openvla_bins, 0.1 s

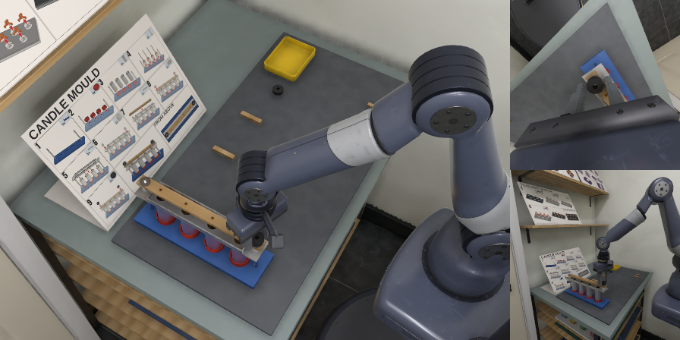R 3 132 1122, -1 55 84, -77 53 -36, 37. Base. Camera 1166, 1 -56 -83

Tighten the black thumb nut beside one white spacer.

128 128 128 128 105 93 87 128 128 128
